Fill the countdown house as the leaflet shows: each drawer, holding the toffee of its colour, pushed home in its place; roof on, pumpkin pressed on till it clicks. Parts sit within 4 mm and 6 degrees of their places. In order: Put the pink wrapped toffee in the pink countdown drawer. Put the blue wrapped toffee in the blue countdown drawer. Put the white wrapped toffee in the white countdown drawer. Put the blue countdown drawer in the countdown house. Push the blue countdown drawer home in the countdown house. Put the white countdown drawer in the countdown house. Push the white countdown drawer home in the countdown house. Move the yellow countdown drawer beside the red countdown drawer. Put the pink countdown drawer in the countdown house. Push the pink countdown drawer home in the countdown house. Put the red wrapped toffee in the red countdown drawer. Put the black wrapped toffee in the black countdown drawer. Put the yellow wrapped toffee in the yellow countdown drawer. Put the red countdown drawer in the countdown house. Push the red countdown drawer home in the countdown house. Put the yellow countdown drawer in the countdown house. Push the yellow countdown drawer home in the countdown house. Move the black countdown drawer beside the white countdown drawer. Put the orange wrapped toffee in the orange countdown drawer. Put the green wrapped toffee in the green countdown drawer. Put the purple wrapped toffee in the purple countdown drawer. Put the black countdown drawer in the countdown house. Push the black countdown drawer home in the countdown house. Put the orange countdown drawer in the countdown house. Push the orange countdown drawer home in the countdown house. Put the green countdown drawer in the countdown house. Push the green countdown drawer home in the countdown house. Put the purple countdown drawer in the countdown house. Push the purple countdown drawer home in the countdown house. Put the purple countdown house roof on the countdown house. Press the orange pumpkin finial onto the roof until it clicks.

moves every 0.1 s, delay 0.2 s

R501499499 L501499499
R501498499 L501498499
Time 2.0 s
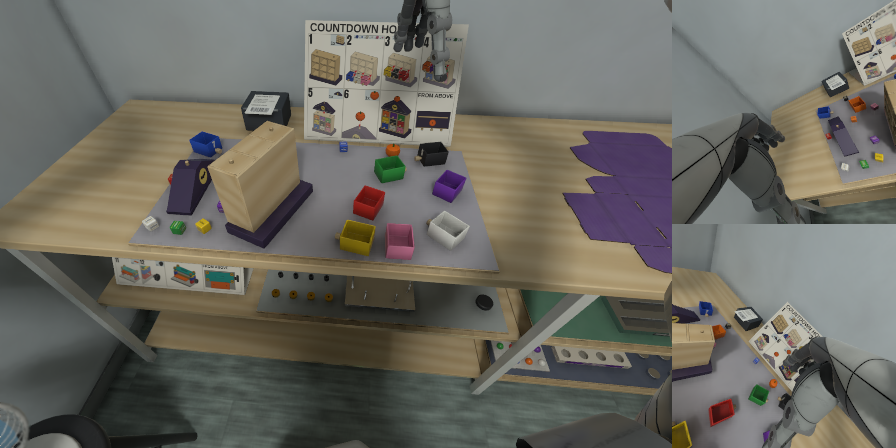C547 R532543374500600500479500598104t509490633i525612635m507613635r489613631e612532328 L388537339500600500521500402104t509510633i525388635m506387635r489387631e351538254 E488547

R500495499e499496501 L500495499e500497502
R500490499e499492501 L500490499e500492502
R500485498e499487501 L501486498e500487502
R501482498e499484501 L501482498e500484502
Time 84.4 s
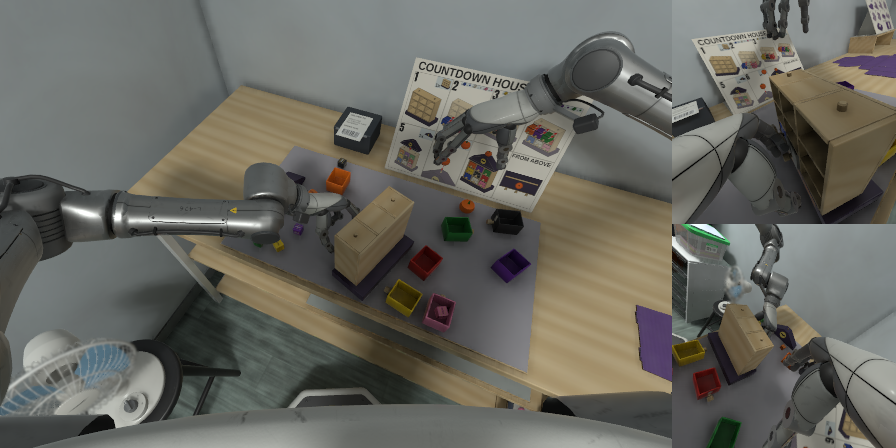C556 R569612364500600500403500523104t509490633i525612635m506613635r489613631e642568288 L506655345529590469428500431060t512487634i526411636m507411635r489457572e393589311 E498555

hold
hold
L496499502
L492498506
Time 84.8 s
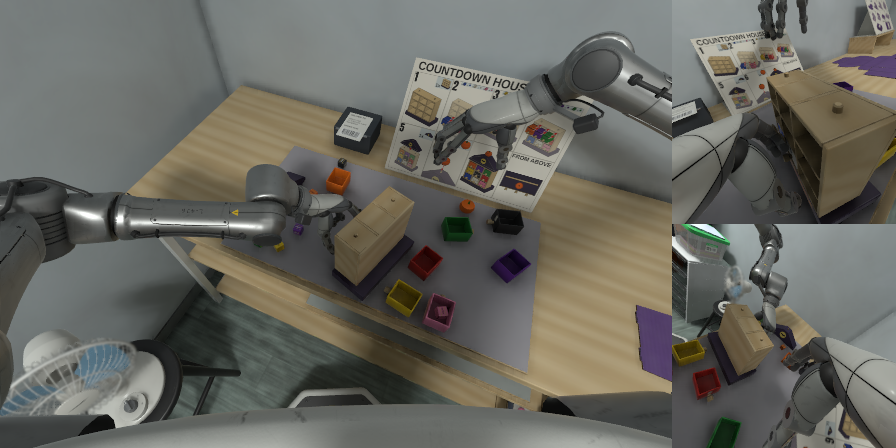C556 R569612364500600500403500523104t509490633i525612635m506613635r489613631e642568288 L507655345530590469428500431060t512487634i525411636m507411635r489457572e393589311 E498555

L489490509
L488480509t500502500i500498500m500498500
L491464506i500497500m500497500e492468509
L497451500t500502500e493464510
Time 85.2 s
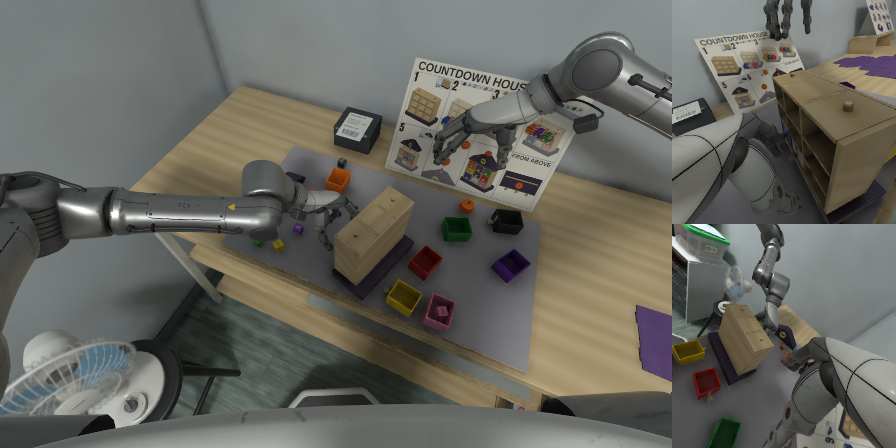C556 R569612364500600500403500523104t509490633i525612635m506613635r489613631e642568288 L505654347530590469428500431060t512487634i526411636m507411635r489457572e392586312 E498555

L503444495501500502500e495466509
L509445489503499503500t500501500e500472509
L519454479505498505500
L528465469507497507500
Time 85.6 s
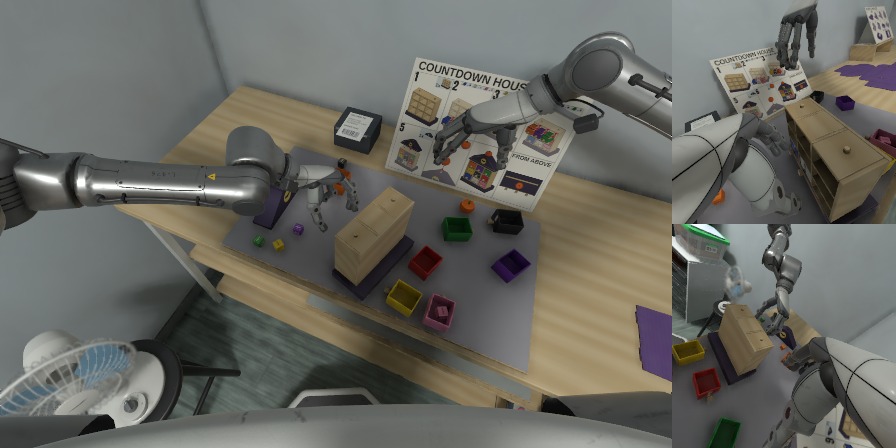C556 R569612364500600500403500523104t509490633i525612635m506613635r489613631e642568288 L503635349529591470428500431065t512489634i526408636m507408635r489457572e388573315 E498555

L536479461509496510500
L540492457510495511500
L540508458509495511500
L537522461508496510500e564523515
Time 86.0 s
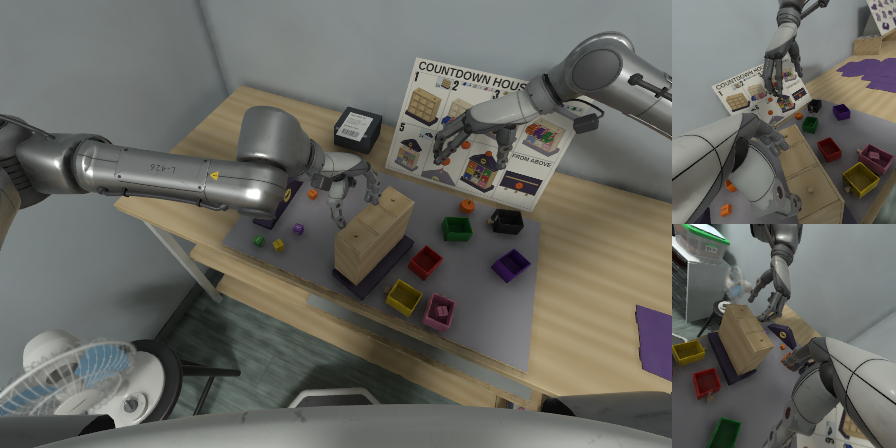C556 R569612364500600500403500523104t509490633i525612635m506613635r489613631e642568288 L512620340522595479431500428065t512490634i526408636m507408635r489457572e397571321 E498555

L530536467507497508500e556528506
L522546474506497507500e545535496
L516551480504498505500e533536490
L513548484503499504500e524531488
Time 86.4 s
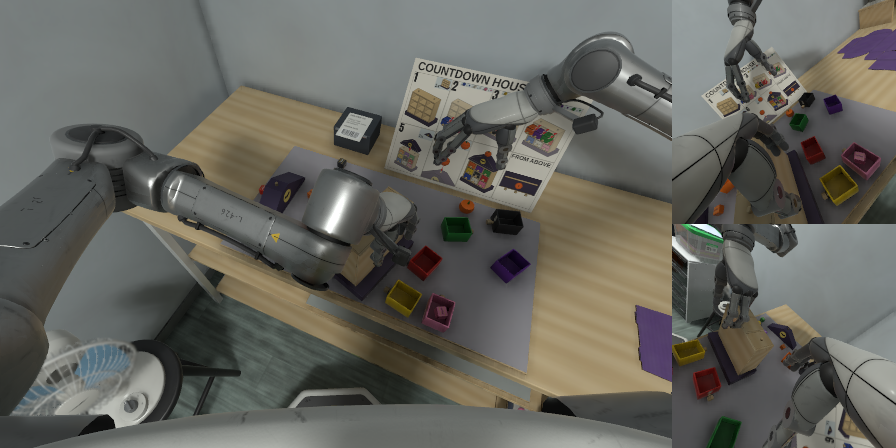C556 R569613364500600500403500523104t509490633i525612635m506613635r489613631e641568288 L529628322507600494437500422065t512490634i526408636m507408635r489457572e422581327 E498555

L508536488503499503500e517522490
L504522493e509513494
L502511496
L500505498
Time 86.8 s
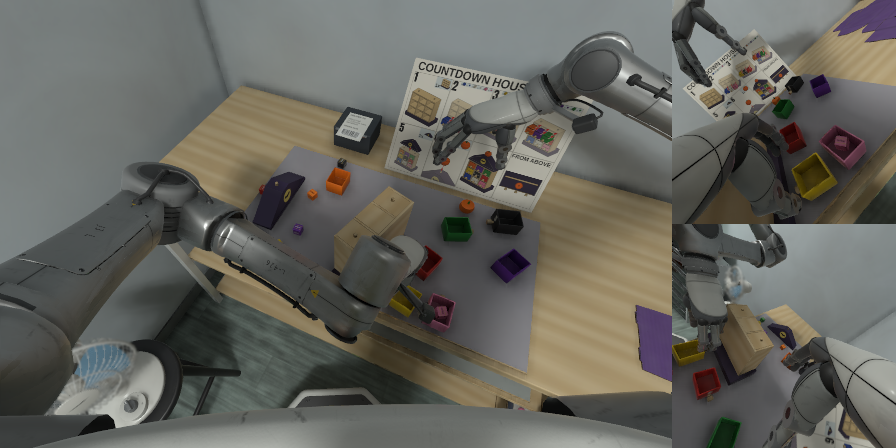C556 R569613364500600500403500523104t509490633i525612635m506613635r489613631e641568288 L535648315500600500439500421065t512490634i526408636m507408635r489457572e434595323 E498555

L499501499
hold
hold
hold
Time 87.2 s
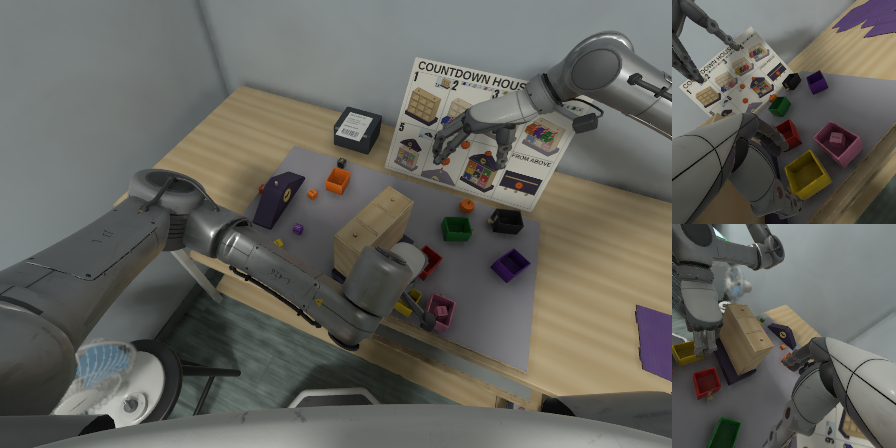C556 R569612364500600500403500523104t509490633i525612635m506613635r489613631e641568288 L536651315500600500439500421065t512490634i526408636m507408635r489457572e435597322 E498555

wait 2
L499505499500499500500
L498512499t500499500i500501500m500502500
L498519500501499500500t501495500i500504500m500505500
L498522500
L499518499500499500500i500504500m500505500e500507495
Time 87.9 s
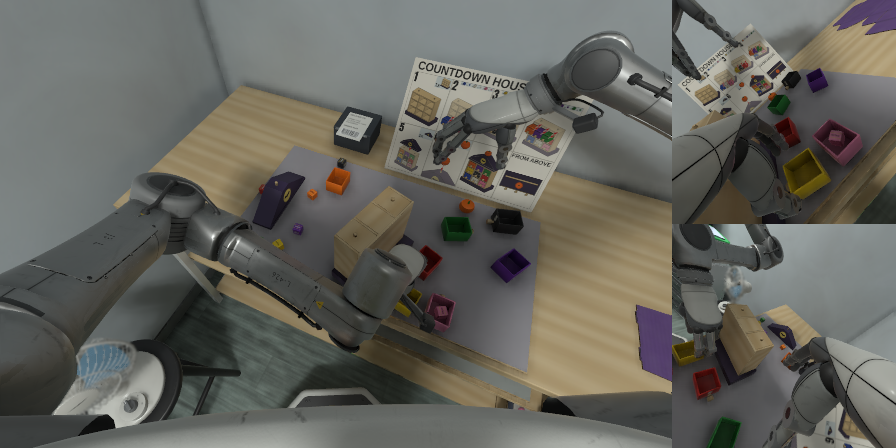C556 R569612364500600500403500523104t509490633i525612635m506613635r489613631e641568288 L535654315500600500440500420065t512490634i526408636m507408635r489457572e435598321 E498555

L499511499t501496500i500505500m500505500
L500504499t501496500i500505500m500505500
Li500505500m500505500
Lt501496500i500506500m500505500
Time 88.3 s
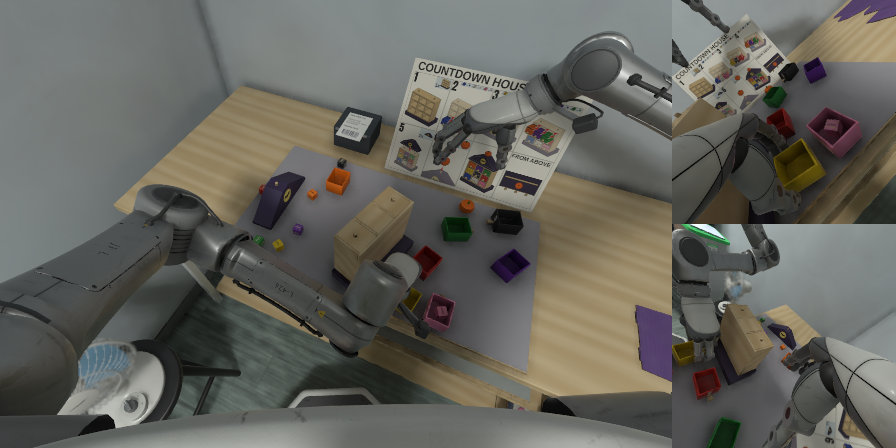C556 R569612364500600500403500523104t509490633i525612635m506613635r489613631e641568288 L535662315499600500441500419054t513485634i525413636m507415635r489457572e435602318 E498555

Lt500501500i500506500m501500500
Lt500500499i500501500m500501500
Lt501490499i500503499m500504499r500500499
Lt502480497i499507498m499508498r500500497
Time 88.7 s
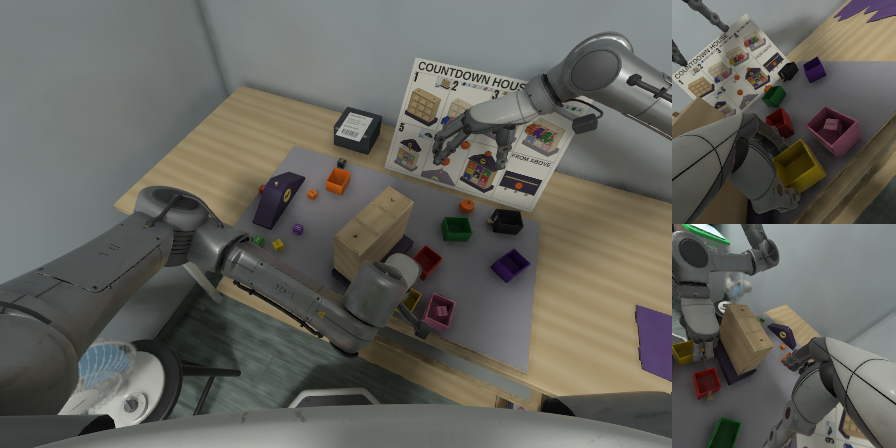C556 R569613364500600500403500523104t509490633i525612635m506613635r489613631e641568288 L535663315499600500441500419048t513483634i526419636m507419635r489457572e435602318 E498555

Lt502475496i499511498m499511497
Lt502477496r500500497
L499493499t502477495i499513498m500513497r500500497
L500486499t502477495r500500497
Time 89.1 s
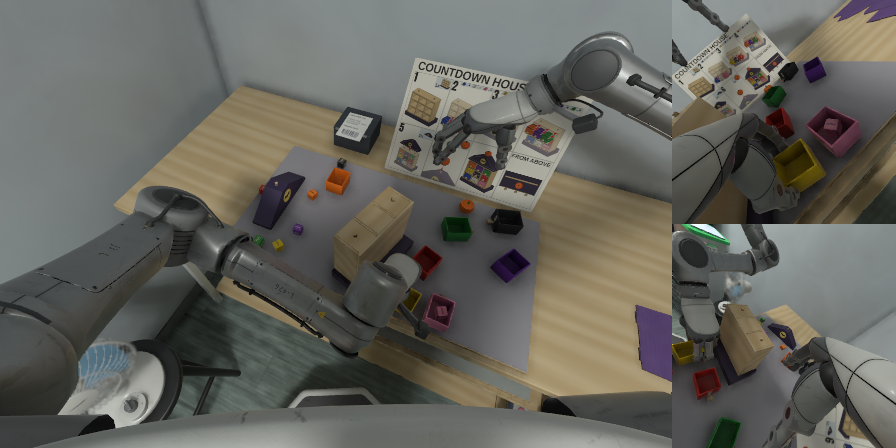C556 R569613364500600500403500523104t509490633i525612635m506613635r489613631e641568288 L535663315499600500441500419045t513480634i526419635m507419635r489457569e435602318 E498555

L506476501t502477495r500500497
L514468504t502477495r500499497e515483512
L529471510t502477495r500499497e528481512
L543479516t502477495r500499497e539485508
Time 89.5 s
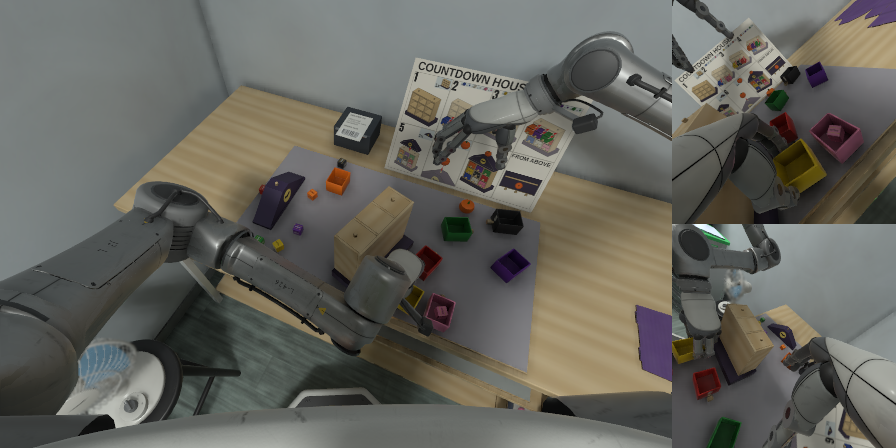C556 R569612364500600500403500523104t509490633i525612635m506613635r489613631e642568288 L536657315500600500441500419045t513480634i526420636m507420636r489457566e436600320 E498555

L552490519500501500500t502476495r500499497e546489503
L556499520t502476495e549492498
L553507519t502476495r500499499e547494494
L546513517t502476495r500498499e544487495
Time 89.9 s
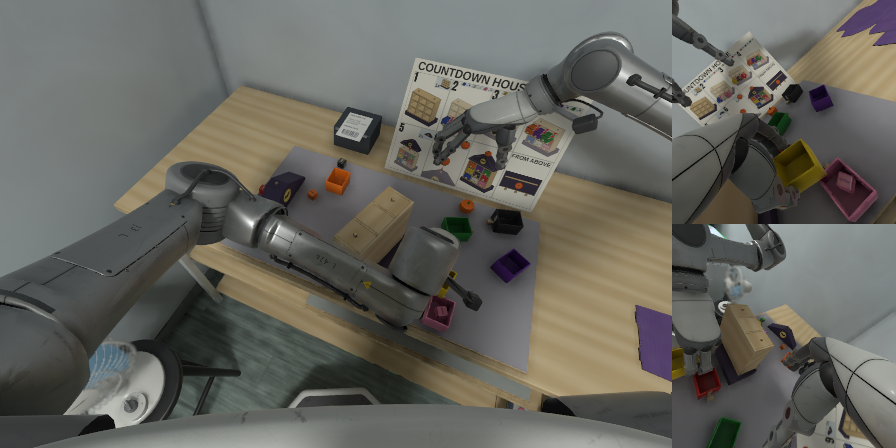C556 R569613364500600500403500523104t509490633i525612635m506613635r489613631e641568288 L554648322499600500441499420044t513481634i526420636m507420636r489455562e452593323 E498555

L532514512501500498500t502476495e532490495
L519512507t502476495e518499494
L507508503t502476495
Lt502476495
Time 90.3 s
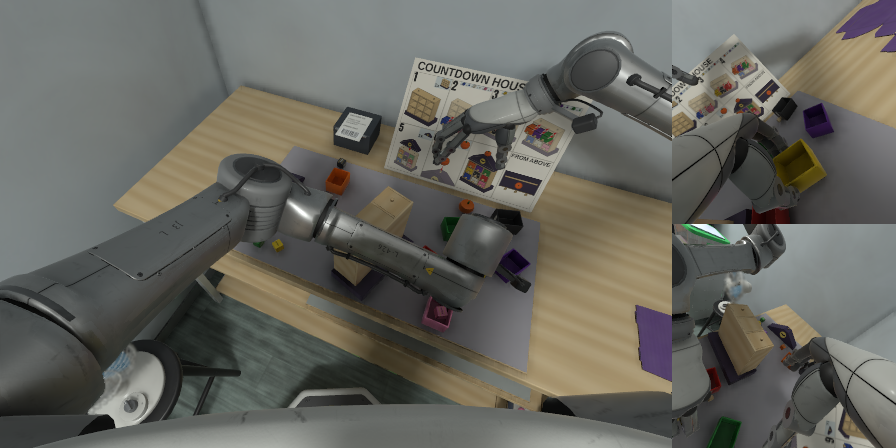C556 R568613364500600500403500523104t509490633i525612635m506613635r489613631e641568288 L574653329499600499440499420044t513481634i526420636m507420636r489453560e471589321 E498555

Lt502476495
Lt502476495m499512496
Lt502476495
L500504499t502476495
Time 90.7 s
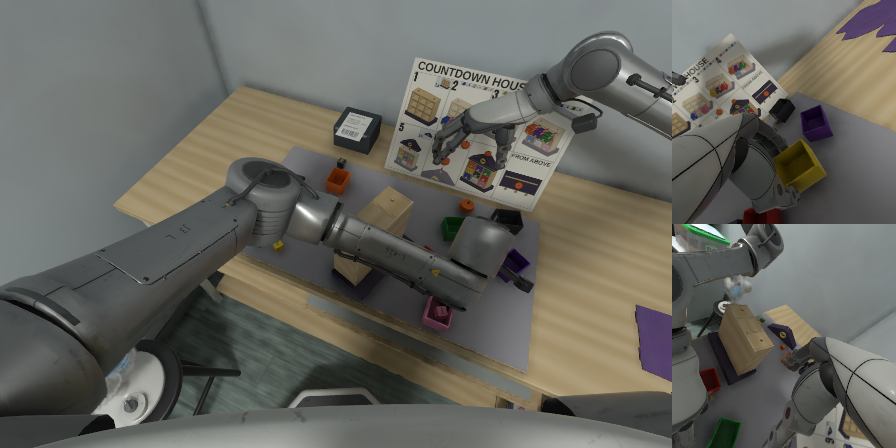C556 R568612364500600500403500523104t509490633i525612635m506613635r489613631e641568288 L576655330500600500440500420044t513481634i526420636m507420636r489453560e473590320 E498555

L499509500t502476495
L499513499t501476495
L499515499t501482496i499509498m500509497
L499511499t500494499i500503499m500503499
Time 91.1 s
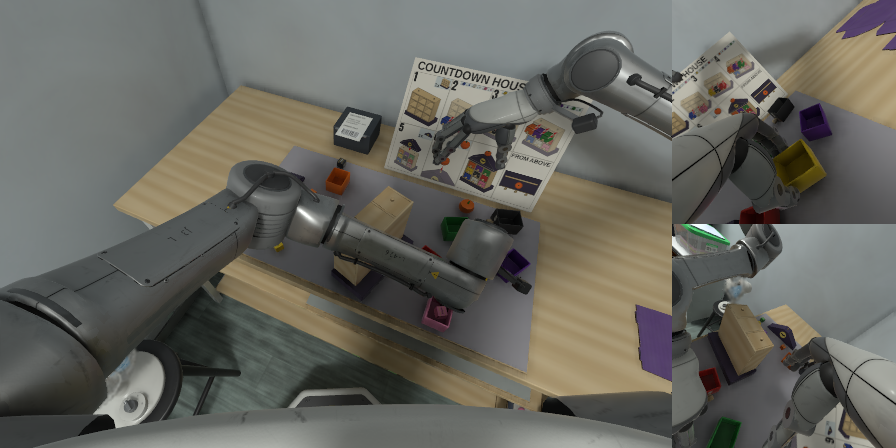C556 R568612364500600500403500523104t509490633i525612635m506613635r489613631e641568288 L576657330500600500440500420044t513481634i526420636m507420635r489453560e473591319 E498555

L499506499t500501500i500499500m500499500
L499502499
Li500499500m500499500
Lt500501500i500499500m500499500
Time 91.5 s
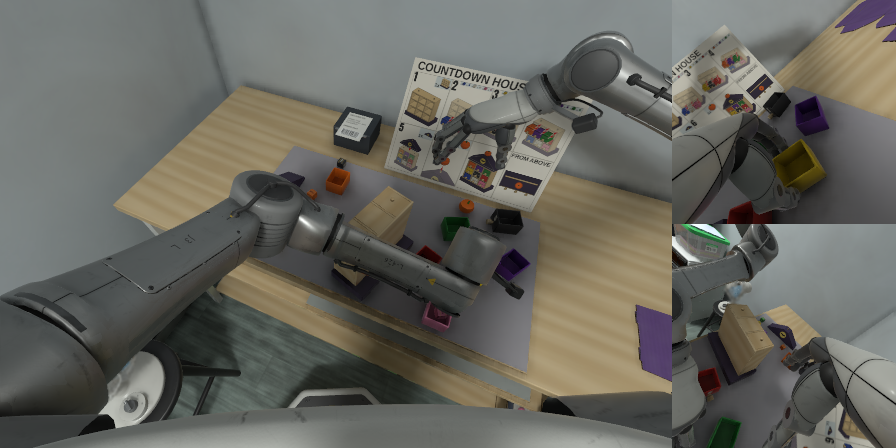C556 R568612364500600500403500523104t509490633i525612635m506613635r489613631e641568288 L576663330500600500440500420047t513482634i526419635m507419635r489453560e473594317 E498555

Lt500502500i500497500m500497500
Lt499506500i500493500m500493500r500502503
Lt499508500i500491500m500491500r500503507
Lt499505500r500503507
Lr500502507
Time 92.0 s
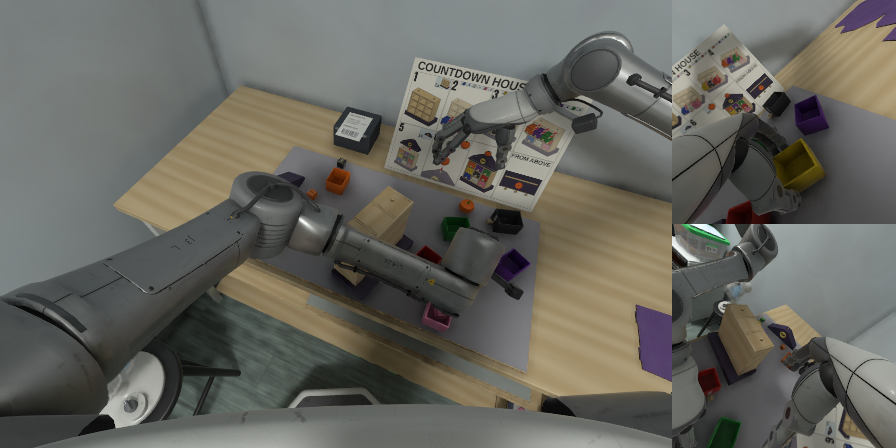C556 R568612364500600500403500523104t509490633i525612635m506613635r489613631e641568288 L576663330500600500440500420057t512486634i526414635m507414635r489454562e473594317 E498555

Lr500501505
Rr500498500
Rr499479500
Ri501500500r499445485
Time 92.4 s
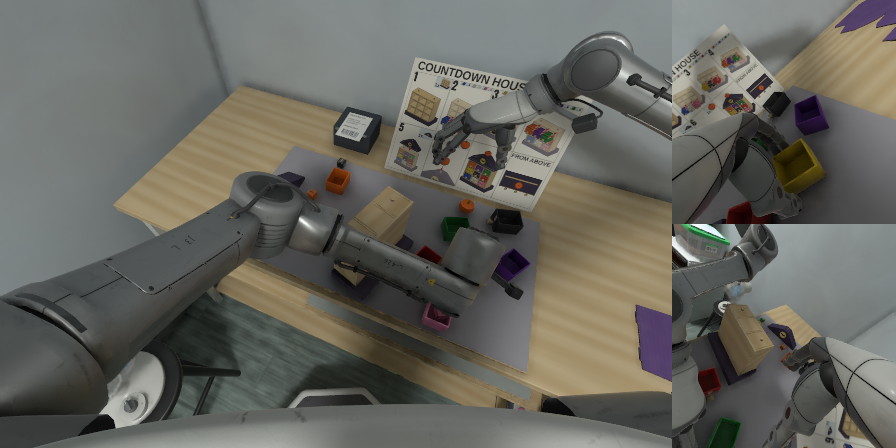C556 R568612364500600500403500523104t509490633i525612635m506613635r489613631e641568288 L576663330500600500440500420065t512490634i526409635m507409635r489457570e473594317 E498555

Rr500436458
Rr501454444
Rr502483456
hold
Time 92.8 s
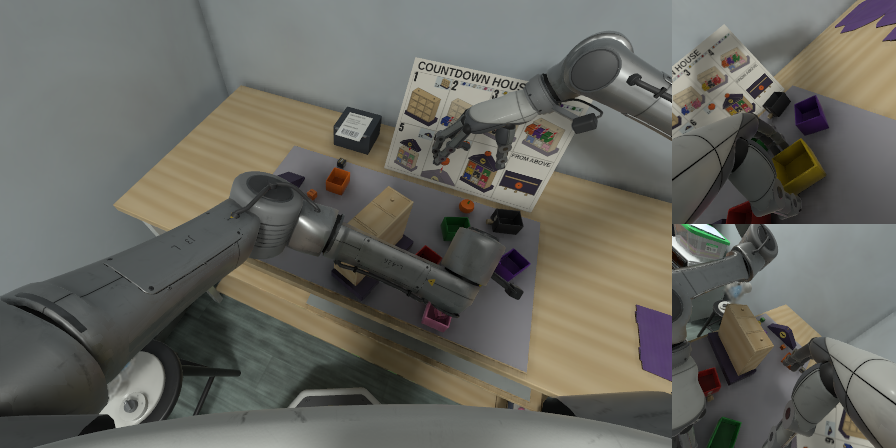C556 R568612364500600500403500523104t509490633i526612635m506613635r488560616e641568288 L576663330500600500440500420065t512490634i526409635m507409635r489457571e473594317 E498555

Rr501500493
L499498499
L499493499
L498486499
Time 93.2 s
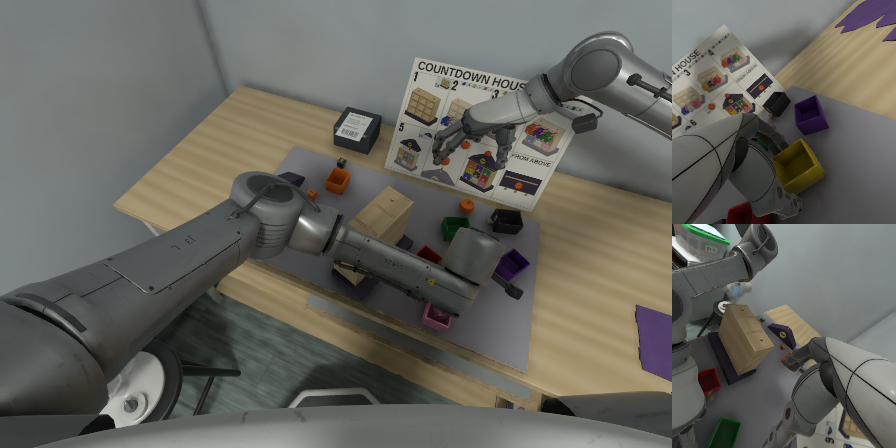C556 R568612364500600500403500523104t509490633i526612635m506613635r490543572e641568288 L576663330500600500440500420065t512490634i526409635m507409635r489457571e473594317 E498555

L494476500e495485510
L488467501e490474517
L476462503e479471521
L464460506e467474521
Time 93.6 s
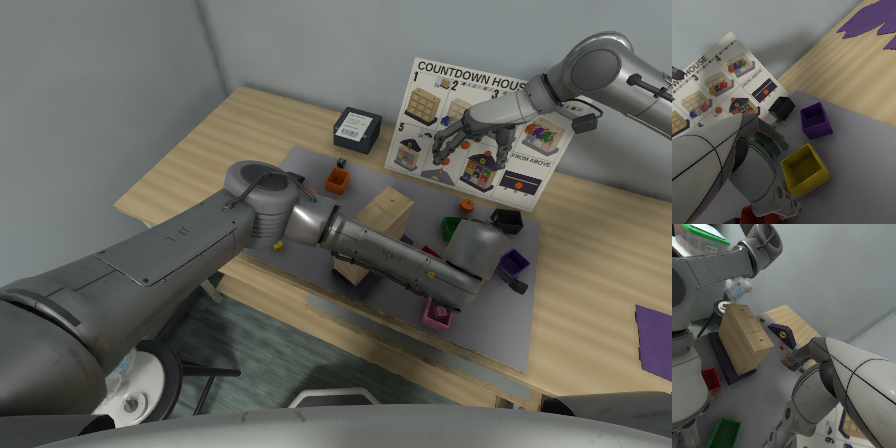C556 R568612364500600500403500523104t509490633i526612635m506613635r490543571e641568288 L575655331500600500440500420065t512490634i526409635m507409635r489457571e472591320 E498555

L456460507e459475519
L453459508e456474517
L452460508e455473514
L452461508e453472511
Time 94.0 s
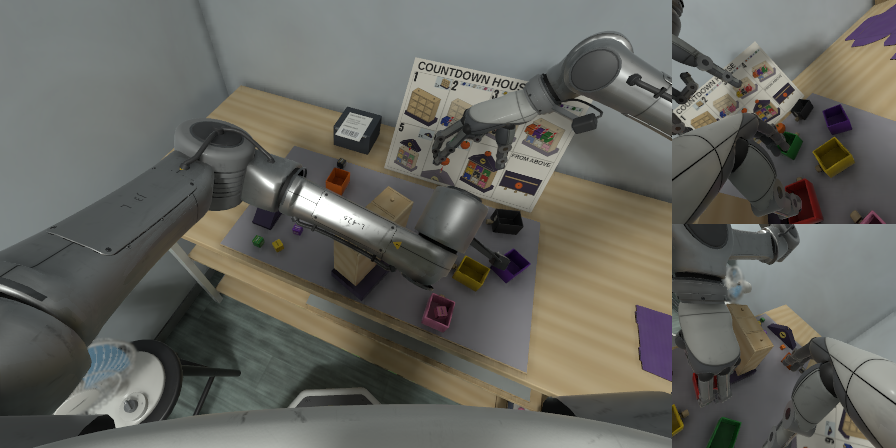C556 R568612364500600500403500523104t509490633i526612635m506613635r490543571e641568288 L559638333501600501440501420065t512490634i526409635m507409635r489457571e458579328 E498555

L450465509e450472507
R499500498t501504501i500498501m500498500 L446472509
R498504492500501500500t501507501i500494501m500495500 L443481510
R496509484498502500500t502510500i500491500m500491500 L440491510
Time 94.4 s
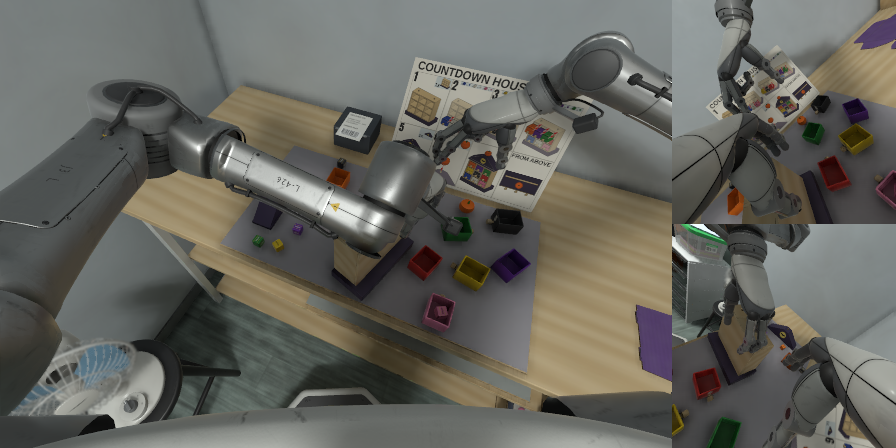C556 R569612364500600500403500523104t509490633i526612635m506613635r490543571e641568288 L538622338501600501440501420065t512490634i526409635m507409635r489457571e437568333 E498555

R494517473495503501500t502510500i500491500m500490500 L439499510e438492484
R493526464493504502500t502510500m500489500 L438506511e438493479
R492531458493505502500t501505500i500495499m500489500 L439510511e442494475
R491533455492505502500t501505500i500493499m500495500 L439512511e444493471
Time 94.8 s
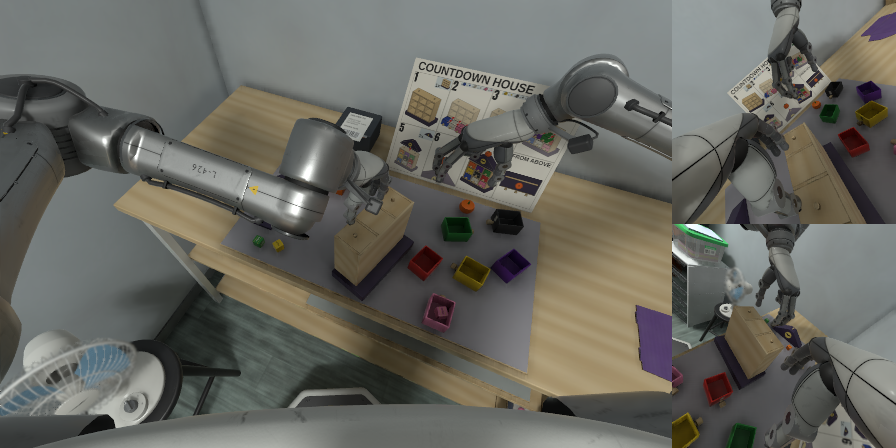C556 R567619355498600495404500527084t511502634i526601636m506603635r490543571e644570284 L512620342501600500440501420065t512490634i526409635m507409635r489457571e411563329 E498555

R491533454492505503500t501504500i500497500m500495500 L439512510
R491534453492505503500t501504500i500496500m500497500 L439512510
R492533454492505503500t500502500m500498500 L439512510
R492533454492505503500t500509500i500493500m500496500r500501498 L439512511500500500500e460487463
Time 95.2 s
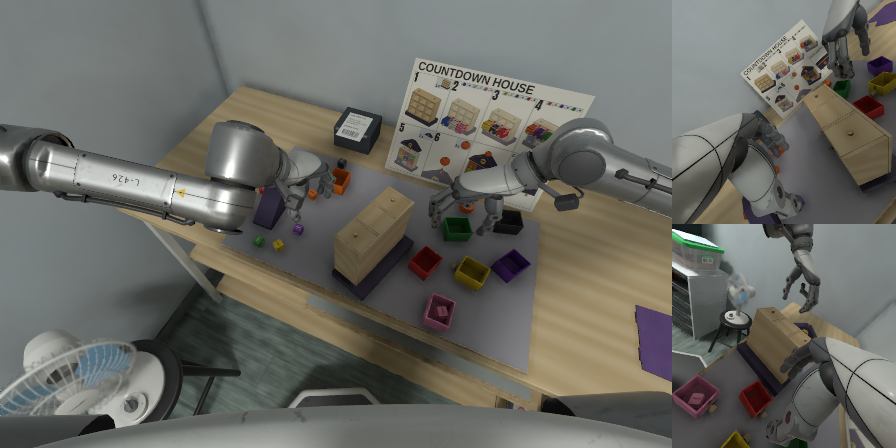C556 R563634335494598483406500535071t512508634i526595635m506594635r490543571e648573273 L486625348500600500440500420065t512490634i526409635m507409635r489457571e386561316 E498555

R492532456492505503500t500501500i500499500m500499500r500501500 L440512511e465484464
R493529461493505503500t500504500i500498500m500497500 L441511511e471485466
R494521471495503502500t499496500i500501500m500501500r500500501 L440512510e475485467
R496512482497502501500 L440512510e481486472
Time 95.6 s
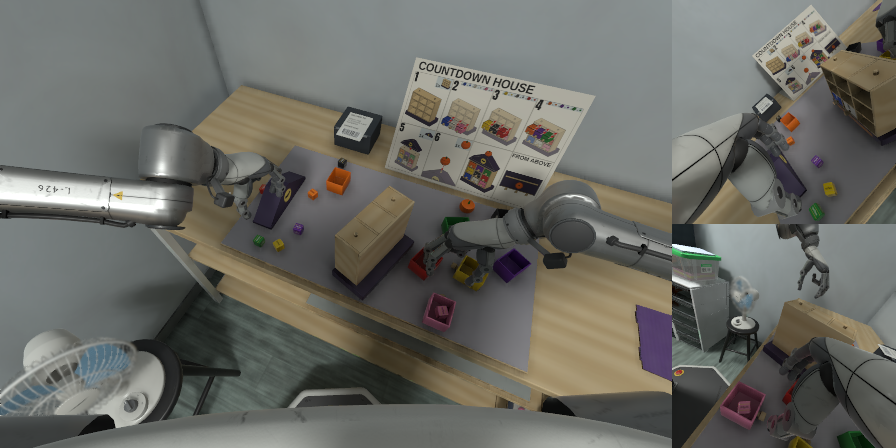C556 R560648316487595473409500542062t512513634i526591636m506591635r490544570e650579262 L460630353500600500440501420065t512490634i526409635m507409635r489457571e368556300 E498555

R498506491498501501500 L442511511e485485477
R500503496t500499500 L447510510
R500500498 L461507507
L477504504
